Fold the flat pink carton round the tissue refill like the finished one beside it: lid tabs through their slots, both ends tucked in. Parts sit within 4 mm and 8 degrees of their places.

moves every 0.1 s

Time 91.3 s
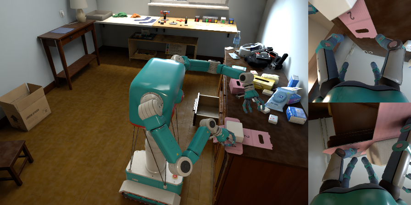C535 R623726468578562501554432549020t500482624i600500604m500516623r483500623e540712412 L665696507518571432502569572094t500554623i554500623m500446623r446500623e617668604

hold
R499503498497500500500
R498502499496500499500
R498501498495500499500
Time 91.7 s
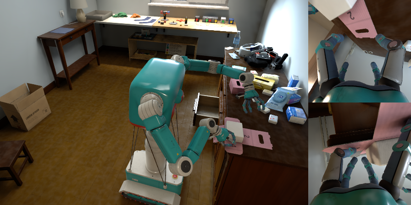C535 R623725468579561499553432551023t500480624i601500604m500516623r483500623e540711412 L665696507518571432502569572094t500554623i554500623m500446623r446500623e617668604

R498501498495500499500
hold
hold
R499503498498500500500
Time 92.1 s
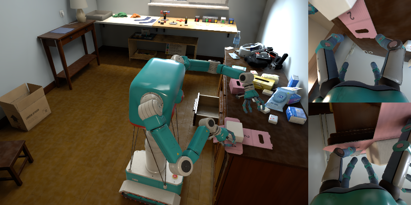C535 R623725468580561498552433552024t500478625i601500604m500516623r483500623e540711412 L665696507518571432502569572094t500554623i554500623m500446623r446500623e617668604

hold
hold
R499501499496500500500
R499499499495499499500
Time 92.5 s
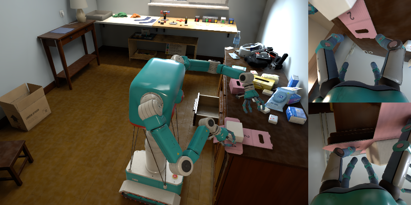C535 R623724468580560497552434554026t500477625i601500604m500516623r483500623e540711412 L665696507518571432502569572094t500554623i554500623m500446623r446500623e617668604

R499498499494499498500
R499497498494499497500
R499497499494499497500t500517494i499500501
R499497499494499498500t500527489
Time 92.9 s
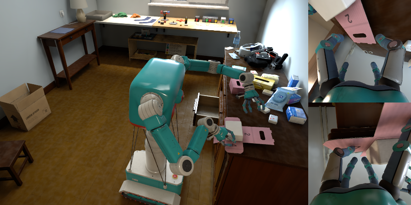C535 R623724468582557494549436559020t500482624i601500604m500516623r483500623e541711412 L665696507518571432502569572094t500554623i554500623m500446623r446500623e617668604

Rt500525489
R499497500t500502499
R499498500499500499500t500490505
Rt500488506
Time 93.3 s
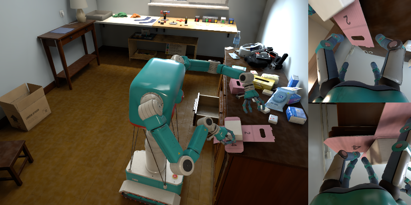C535 R622723468583556493548437561012t500490621i600500605m500516623r483500623e541710412 L665696507518571432502569572094t500554623i554500623m500446623r446500623e617668604

R500499500
hold
Rt500498501
hold
Rt500499500 L504505498495500499500
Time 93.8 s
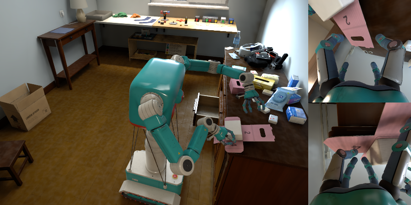C535 R623723468583556493548437561017t500485623i600500605m500516623r483500623e541710412 L665696507518571432502569572094t500554623i554500623m500446623r446500623e617668604

L512515493487499497500
L518522491481498496500
L520524490478497496500
L518523489480497496500
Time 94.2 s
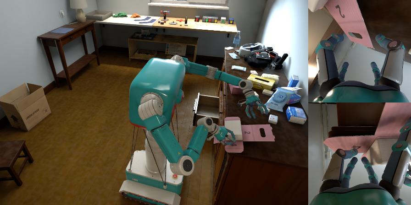C535 R623723468583556493548437561018t500485623i600500605m500516623r483500623e541710412 L672704503522551417504585553094t500554623i554500623m500446623r446500623e613681602

L514521487483498497500
L508515485488498497500
L500508483
L496503481
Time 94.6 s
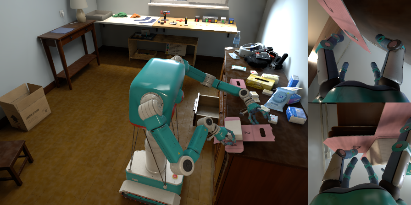C535 R623723468583556493548437561018t500485623i600500605m500516623r483500623e541710412 L676711496526534410506593537095t500554623i554500623m500446623r446500623e610692594

L494501480500500500500
L495499484
L497493491
L498490497
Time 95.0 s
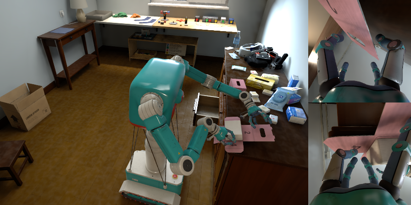C535 R623723468583556493548437561018t500485623i600500605m500516623r483500623e541710412 L675711489526534410506593537095t500554623i554500623m500446623r446500623e610692590

hold
hold
hold
R499498499509505504500
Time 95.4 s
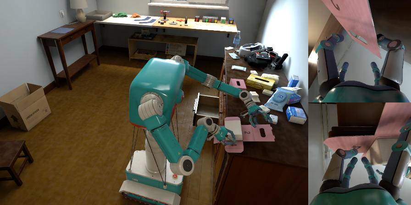C535 R623723468583556493548437561018t500485623i600500605m500516623r483500623e541710412 L674709489526534410506593537095t500554623i554500623m500446623r446500623e611691590

R500498497519509509500
R502498496524504514500
R505497495525496516500
R507495492526489518500e498495490
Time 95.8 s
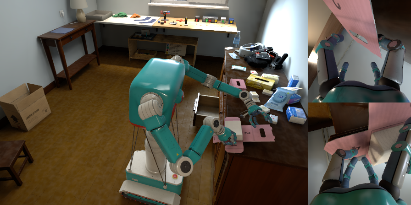C535 R624723466570571510563432537018t500485623i599500606m500516623r483500623e541711412 L674709489526534410506593537095t500554623i554500623m500446623r446500623e611691590

R509494492527486518500e500496493
R511495494522504511500
R513498497513529504500
R513501499507543502500
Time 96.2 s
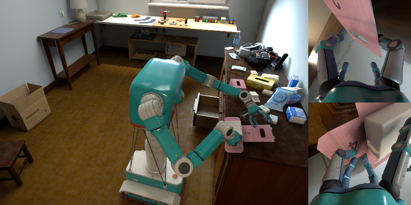C535 R629722463560575527576435510018t500485623i599500606m500516623r483500623e541712414 L674709489526535410506593537095t500554623i554500623m500446623r446500623e611691590

R514501499506544502500
R511506499505530502500
R506511501502513501500
R502511499
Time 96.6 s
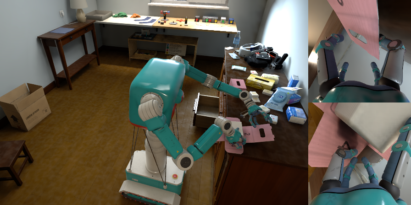C535 R634725463565576505573438472018t500485623i600500605m500516623r484500623e544716426 L674709489526534410506593537095t500555623i554500623m500446623r446500623e611691590

R500509498498501500500 L499497500500501499500
R498508498497501500500 L500489498502502495500
R497510497497500500500 L499479496504504491500
R498509497497500501500t500495503 L496470497506506494500e511477504
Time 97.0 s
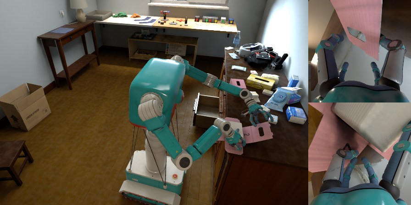C535 R634727462567575503572437471014t500489621i603500602m500516623r484500623e543717426 L674705489526535410514591539095t500555623i554500623m500446623r446500623e612689590

Rt500491505 L491466500507507500500
Rt500485507r499500500 L486465500508506505500
Rt500480508 L481468500511505507500t500499501
Rt500476508 L477471500513504509500
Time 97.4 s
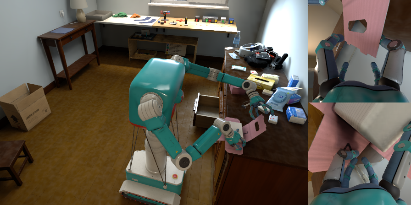C535 R634727462566575502572437471013t500489622i603500601m500516623r484500623e543716426 L668692489516547413514586549095t500555623i554500623m500446623r446500623e617676593

Rt500473507 L474475500515502511500t500499500
Rt500471506 L474483500516496513500t500499500
Rt500472505 L475490501517490513500
L475497501517486511500
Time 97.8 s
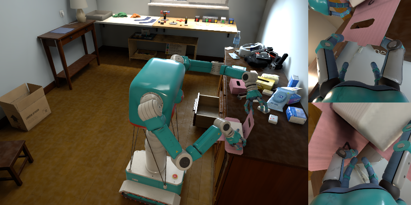C535 R635726462567574502572436472017t500486622i602500602m500516623r483500623e543716426 L657685490510568428496573568094t500554623i554500623m500446623r446500623e621663592

Rt500474505 L475500501517485509500
Rt500475506 L475504500517489504500e504476487
Rt500477506 L476507499516494499500
Rt500478507 L477509499515497496500t500500499
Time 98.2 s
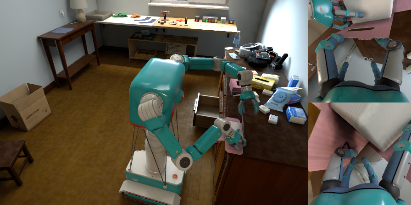C535 R635726462567574502572436472017t500485621i603500602m500516623r483500623e543716426 L647687490516584449480554582094t500554624i554500623m500446623r446500623e622654587

Rt500480508 L478511499514498495500
Rt500483508 L481512499512500495500
Rt500484507 L483512499510502496500t500501500
L490507500507501498500t500502500
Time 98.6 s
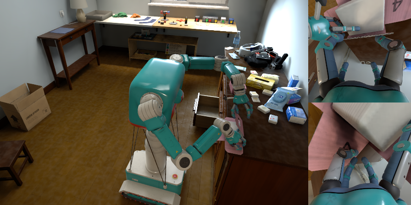C535 R634726462567574502572436472015t500487623i602500602m500516623r483500623e543716426 L638693491523591465484539590093t500553623i555500623m500446623r446500623e623651581

L496503500
Rt500481505
Rt500480504 L501500500500500500500t500502500
R499510499499499502500 Lt500503500i498500500
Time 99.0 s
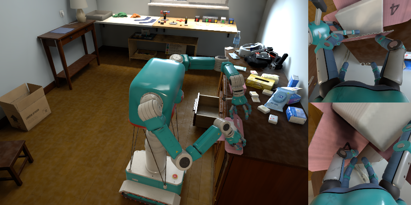C535 R634726462567574502572436471015t500487622i602500602m500516623r483500623e543716426 L637694491523592467484537592093t500553623i555500623m500446623r446500623e623650580

R500509498506496503500t500479504 L499502499501500500500
R500508496514491503500t500479505 L497505499503500499500t500503501
R498507497513478501500t500478507 L495508499504501498500
R495507499507465497500t500479508 L493509499505501499500i497500501
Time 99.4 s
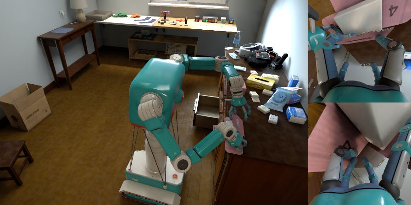C535 R635727461564573523577441474017t500486620i600500605m500516623r484500623e541716422 L636696491524592470486534593094t500554624i556500623m500446623r446500623e623651579

R493506501503458495500t500483508 L493509499506501499500i496500501
R492506501502457494500t500486508 L493510499506501499500
R492505502503457494500 L493514498508501499500t500502499
R492504502501459493500t500482508 L493518498510500500500i496500500
